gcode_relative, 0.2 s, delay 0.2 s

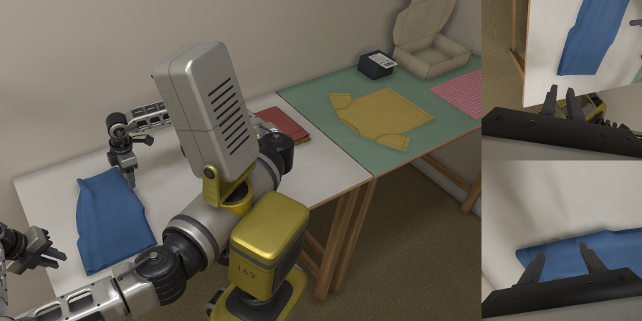R 509 -113 61, -1 0 -100, -91 40 1, 66. L 399 241 110, -22 -52 -83, -34 -75 56, 18. Base. Camera -341 577 1100, 39 -63 -67, -83 -56 4

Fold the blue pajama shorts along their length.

T1 G91 G1 X14.2 Y3.7 Z-0.7 A0.9 B-0.6 C-0.1 S58.2
